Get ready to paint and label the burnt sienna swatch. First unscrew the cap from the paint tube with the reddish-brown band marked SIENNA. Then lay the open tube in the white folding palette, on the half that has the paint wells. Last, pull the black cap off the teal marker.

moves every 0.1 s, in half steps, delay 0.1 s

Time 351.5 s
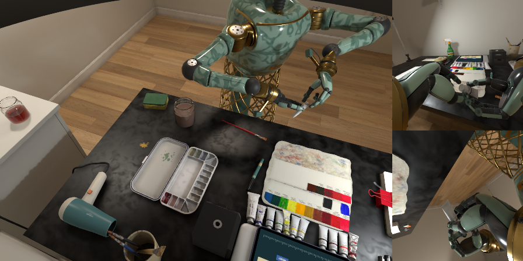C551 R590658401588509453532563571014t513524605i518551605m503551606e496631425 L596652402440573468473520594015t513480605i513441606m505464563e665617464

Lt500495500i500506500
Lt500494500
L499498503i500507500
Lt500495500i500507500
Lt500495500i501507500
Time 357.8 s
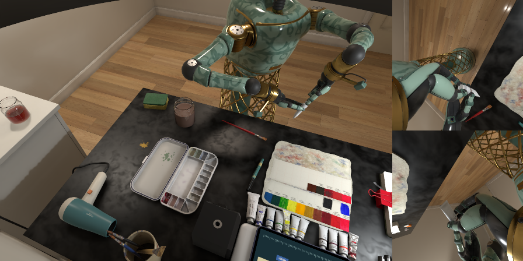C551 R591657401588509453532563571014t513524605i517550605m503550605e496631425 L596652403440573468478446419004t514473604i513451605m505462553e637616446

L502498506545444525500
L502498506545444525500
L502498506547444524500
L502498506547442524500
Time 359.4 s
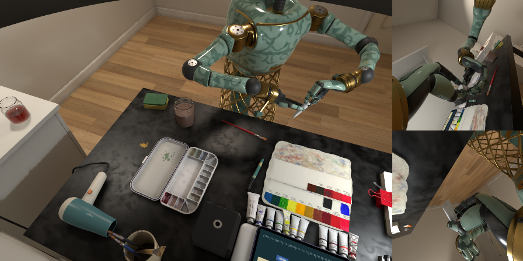C551 R591658401588509453532563571013t514524605i517550605m504550605e496631425 L596652402440573468570568524004t513473604i513451605m505462553e668636467

L503498503528464515500
L503496503514478507500
hold
L502498504500500500500
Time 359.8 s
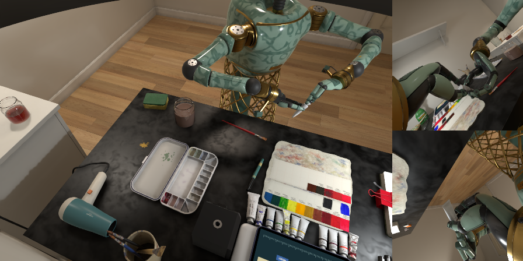C551 R591658401588509453532563571013t513524605i517550605m504550605e496631425 L596652402440573468555567550004t513473604i513451605m505462553e670632469

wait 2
Rt501514496i500492497
Rt501512497i500493498
Rt501511497i500494498m500496499
hold
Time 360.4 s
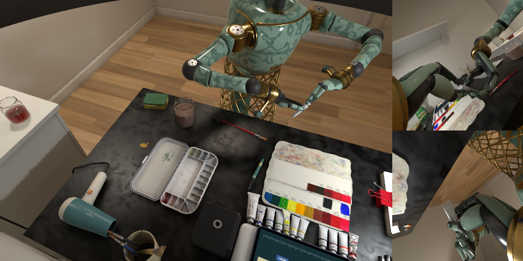C551 R591658401588509453532563571014t513524605i518551605m504550605e496631425 L596652402439573468554567551004t513473604i513451605m505462553e670632469

Rt501510498m500497499
hold
Rt501509498i500495499 Lt500491497i501508497
Lt500497499i500503499
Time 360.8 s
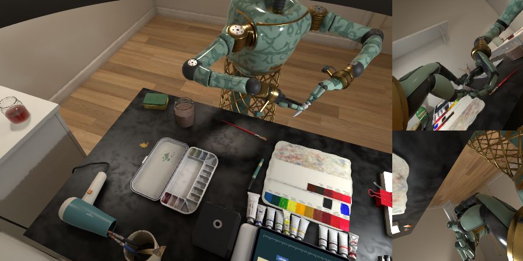C551 R591658401588509453532563571014t513524605i518551605m503551606e496631425 L596652402439573468554567551004t513473604i513451605m505462553e670632469

Lt500501500i500499500
Lt500502500i500498500
Lt500503500i500497500
Lt500504500i500496500
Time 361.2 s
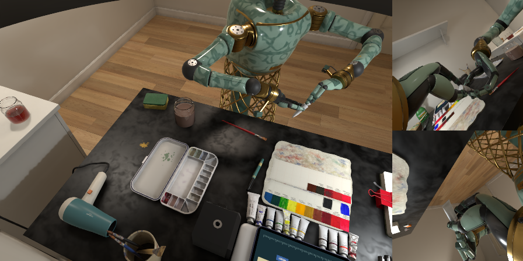C551 R591658401588509453532563571014t513524605i518551606m503551606e496631425 L596652402439573468554567550007t513475605i513448606m505462553e670632469

Ri499495498 Lt500506500i499493500m500501504
Lt500503500i499495500m500501503
Li500497500m500501507
Lm500500504
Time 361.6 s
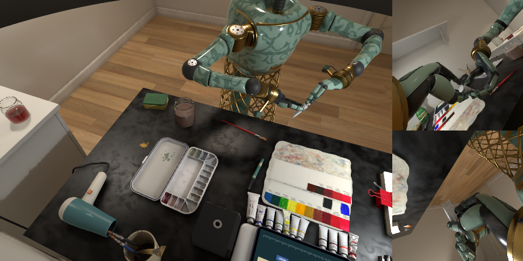C551 R591658401588509453532563571014t513524605i518551606m503551606e496631425 L596651402440573468555567550014t513480605i513443606m505463555e670632469

L500500504497502497500m500500503
L500500504484518492500m500500502
L499498503470538484500m500500502
L501500502455556475500
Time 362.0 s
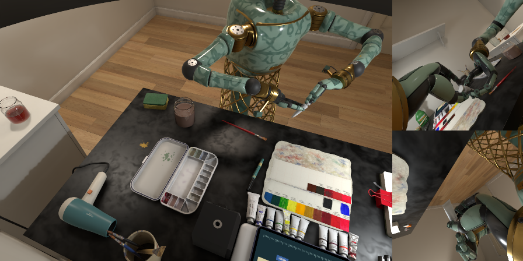C551 R591658401588509453532563571014t513524605i517551606m503551606e496631425 L596651403440573468559568543014t513480605i513442606m505464559e670633469

L499500503442568469500m500500502
L500500504440572468500
L500500506440574468500
L500500506439574466500
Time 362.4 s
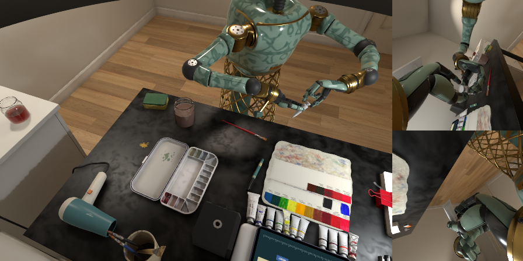C551 R591658401588509453532563571014t513524605i517551606m503551606e496631425 L596651402440573467580558483014t513480605i513442606m505464561e661638460

L500500506439574466500
L500500506439574466500
L500500506439574466500
L500500506439574466500
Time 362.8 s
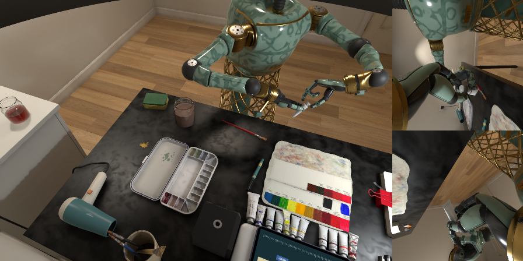C551 R590658401588509453532563571014t513524605i517551606m503551606e496631425 L596651402440573468562517423014t513480605i513442606m505464562e647629449

L502500506439574466500
Rt499509498 L503500507439574466500
L503500507438574469500
L500500506438574469500
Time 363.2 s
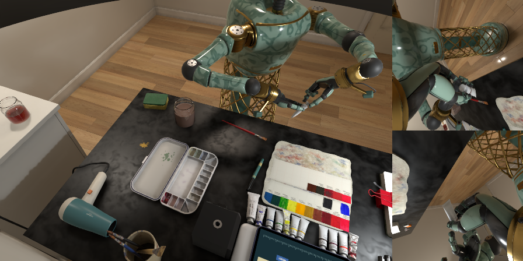C551 R590658401588509453532563571014t513524605i517551606m503551606e496631425 L596651403440573468501461408014t513480605i513442606m505464562e637618446

L500500506440572468500
L502500506440572468500
L502500504440574468500
L502500504439574466500
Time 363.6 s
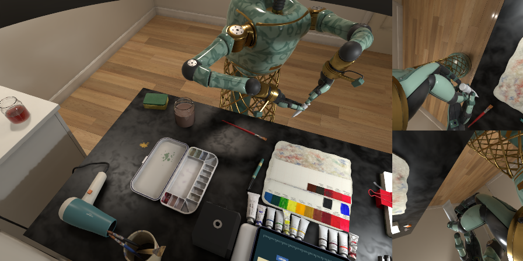C551 R591658401588509453532563571014t513524605i517551606m503551606e496631425 L596651403440573468446433450014t513480605i513442606m505464562e642613448

L502500504440572468500e531496513
L502500504440572468500
L501500502440574468500
L501500502440574468500
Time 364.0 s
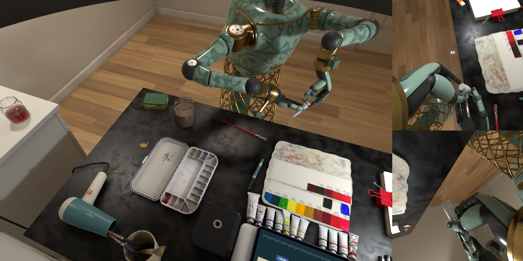C551 R591658401588509453532563571014t513524605i517551606m503551606e496631425 L596651403440573467421440510014t513480605i513442606m505464562e648612451

L502500504440574468500
L502500504440574468500
L501500502440572468500e547528531
L501500502440572468500
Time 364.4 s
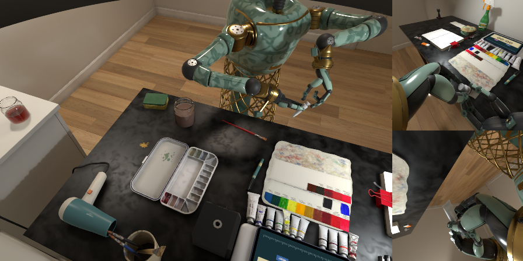C551 R591658401588509453532563571014t513524605i517551606m503551606e496631425 L596652403440573468440485578014t513480605i513442606m505464562e660615459

L501498502440572468500
L501498502448562473500
L501500502461546479500
L501500502478526489500
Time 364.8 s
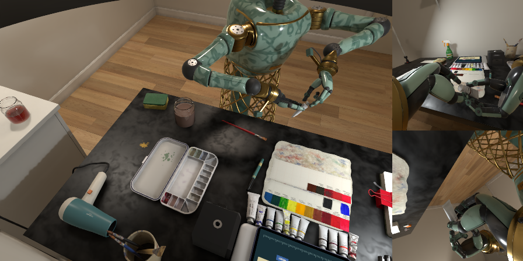C551 R591658401588509453532563571014t513524605i517551606m503551606e496631425 L596651403440573468481526595014t513480605i513442606m505464562e667619465

hold
hold
L500500504500500500500
hold
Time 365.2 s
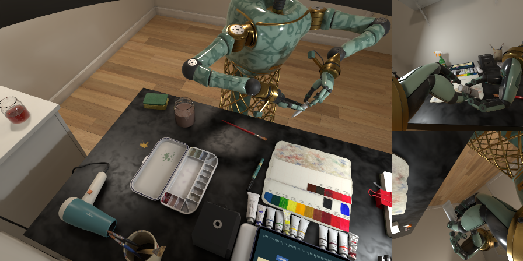C551 R591658401588509453532563571014t513524605i517551606m503551606e496631425 L596651403440573468494536593014t513480605i513442606m505464562e668620467

L501500502
R502500504497496499500
R501498502494492496500
R501498502492492497500
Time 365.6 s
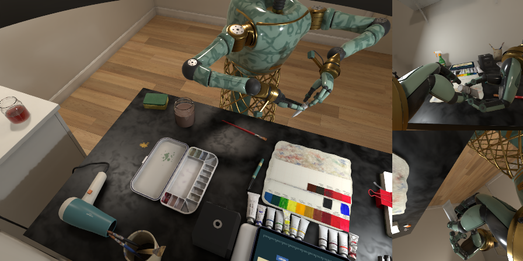C551 R591658401588508454531563571014t513524605i517551605m503551606e496631425 L596652403440573468494536593014t513480605i513442606m505464562e668620467

R501500502494496496500
R501498502497498497500
Rt501509498
R502500504
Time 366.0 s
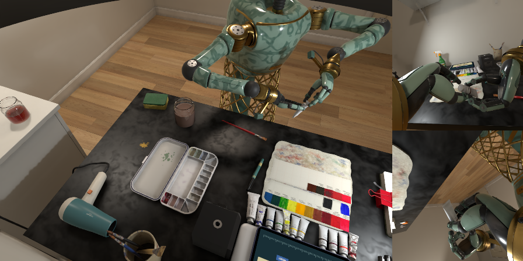C551 R591657401590504457530565570014t513524605i517551606m503551606e496632426 L596652403440573468494536593014t513480605i513442606m505464562e668620467

R502500504
hold
hold
L503498503t500495500i500506500
hold
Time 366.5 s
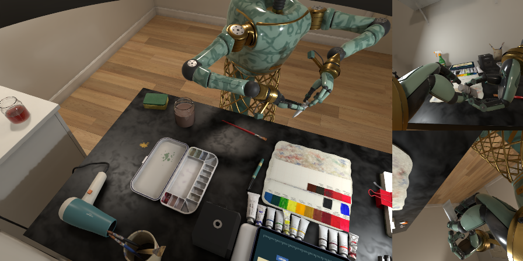C551 R591657401590504457530565570014t513524605i517551606m503551606e496632426 L596652403440573468494536593014t513480605i513442606m505464562e668620467

Lt500495500i500506500
L501500502t500496500i500507500
Lt500496500i500506500
Lt500499500i500503499
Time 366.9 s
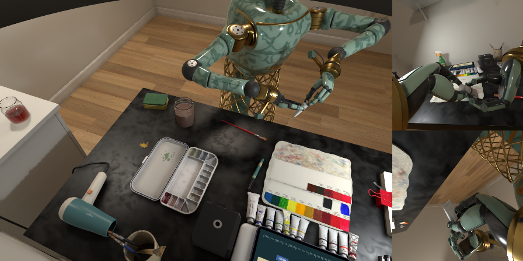C551 R591657401590504457530565570014t513524605i517551606m503551606e496632426 L597651403440573468494536593006t513475605i513448606m505464562e669620467

Lt500495499i501505498
Lt501491497i502509496m500500497
hold
Lt500490497i501509497
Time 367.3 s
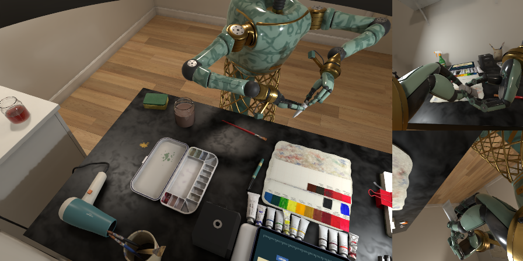C551 R591657401590504457530565570014t513524605i517551606m503551606e496632425 L596651402440573468494536593004t513474605i513451605m505464561e668620467

L502498504503494503500m500500497
L502498504514482507500
L502500504525470514500t501491498m500500497e484496483
L502500504534458519500
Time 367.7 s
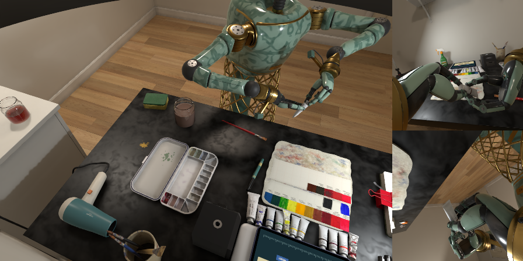C551 R591657401590504457530565570014t513524605i517551606m503551606e496632425 L596651403440573468487531594004t512473604i513450605m505464558e668619466

L502500504541450522500
L502498504547444524500m500500498
L503498503549440525500
L502500504549440525500
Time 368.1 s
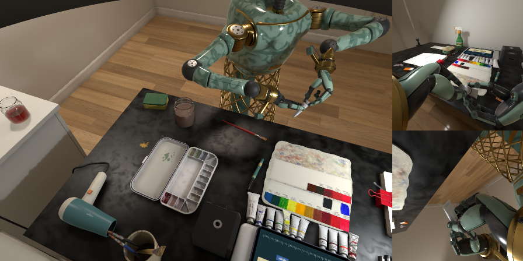C551 R591657401590504457530565570014t513524605i517551606m503551606e496632425 L597652403440573468446492584003t512473605i513451605m505463555e660614459

L502500504549440525500m500499498e461490473
L502500506550440527500
L502500506550440527500
L502498504549440525500
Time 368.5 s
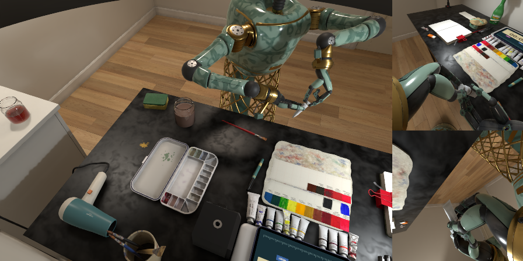C551 R591657401590504457530565570014t513524605i517551606m503551606e496632425 L597652403440573468423458549004t512473605i513451605m505463554e653612454

L502498504549440525500
L502500506548440528500
L502500506548440528500
L502498504547442526500
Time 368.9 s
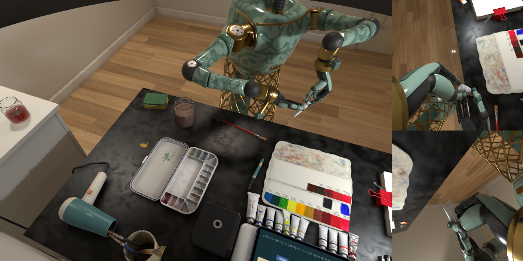C551 R591657401590504457530565570014t513524605i517551606m503551606e496632425 L597652403440573468425434491004t512473605i513451605m505462553e646612451

L502498504547446524500t503491497i501508498
L502498504543448521500
L502500504539452521500
L502500506536454520500
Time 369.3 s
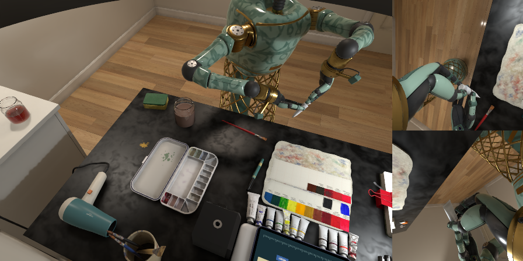C551 R591657401590504457530565570014t513524605i517551605m503551606e496632425 L596651403440573468456437436004t513473604i513450606m505462553e640615447

L502498506535456518500
L502498504534460519500
L500500504531462518500
L502500506530462516500
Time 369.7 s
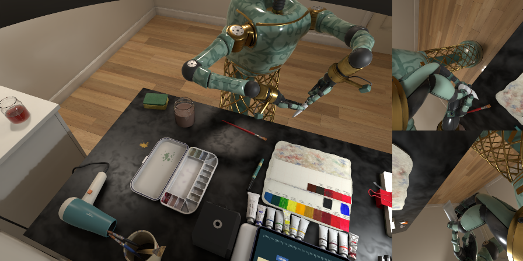C551 R591657401590504457530565570014t512524605i517551605m503551606e496632425 L596651403440573468485451414004t513473604i513450606m505462553e638617446

L502498506530462516500
L502498506528462517500
L502500506530462516500
L502500506531462518500
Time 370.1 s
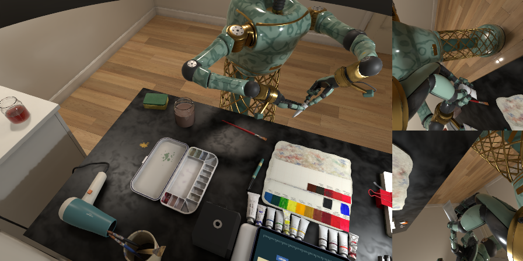C551 R591657401590504457530565570014t512524605i517551605m503551606e496632425 L596651403440573468521475405004t514473604i513450606m505462553e639621446

L500498506531460518500
L502498506533460517500
L502500506534460519500t500492498
L500500506534458519500
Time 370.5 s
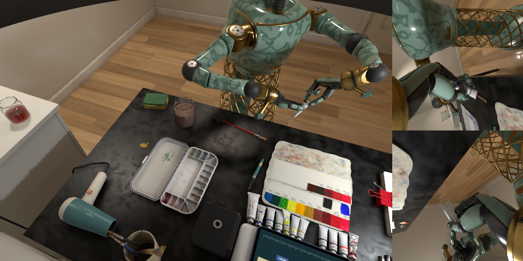C551 R591657401590504458530565570014t512524605i517551605m503551606e496632425 L596651403440573468547499412004t514473604i513450606m505462553e643624447

L500498506534458519500
L502498504534456521500
L502498504536456520500e533534523
L502498504535456518500
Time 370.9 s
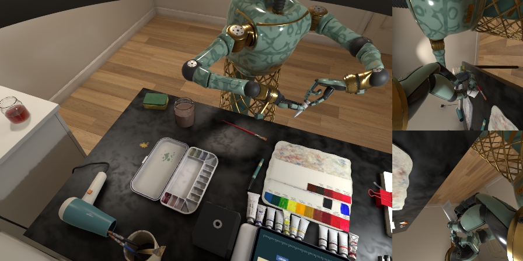C551 R591657401590504458530565570014t512524605i517551605m503551606e496632425 L596651403440573468572532439004t513473604i513450606m505462553e653632453

L502500504535456518500
L502500504534456521500
L500500504534458521500
L502500504534460519500
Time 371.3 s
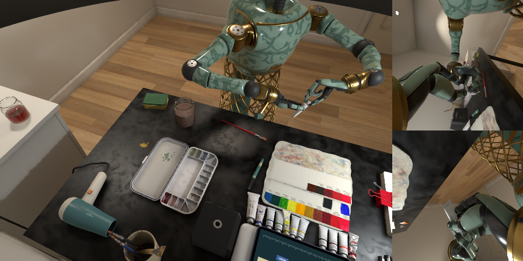C551 R591657401590504457530565570014t513524605i517551605m503551606e495632426 L596651403440573468580553472004t513473604i513450606m505462553e660636458

L502498504533460517500
L502498504530462516500
L501500502528466517500
L501500502526468515500
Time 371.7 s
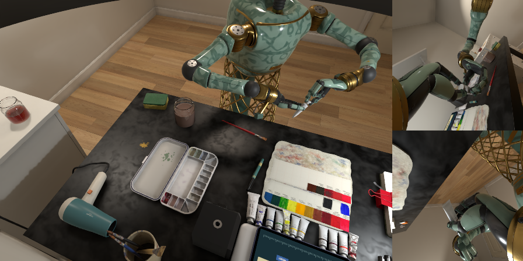C551 R591657401590504457530565570014t513524605i517551605m503551606e495632426 L597651403440573468575566510004t513473604i513450606m505462553e666638465

L502498504519476510500
hold
L502498504501498502500
hold
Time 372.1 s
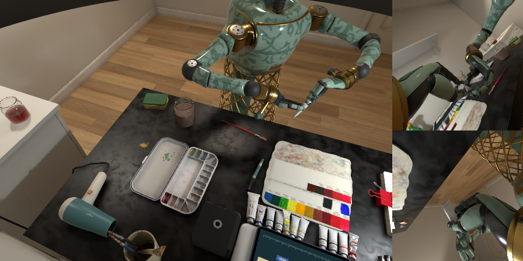C551 R591657401590504457530565570014t513524605i517551605m503551606e496632426 L597651403440573468566568532004t513473604i513450606m505462553e669636468

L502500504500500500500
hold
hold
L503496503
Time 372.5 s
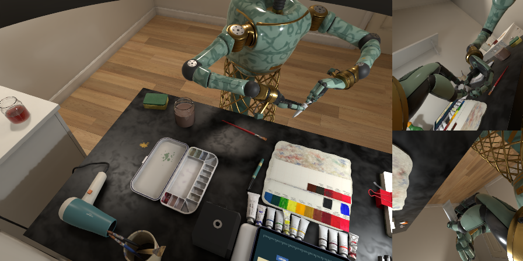C551 R591657401590504457530565570014t513524605i517551605m503551606e496632426 L597651403440573468566568532004t513473604i513450606m505462553e669636468

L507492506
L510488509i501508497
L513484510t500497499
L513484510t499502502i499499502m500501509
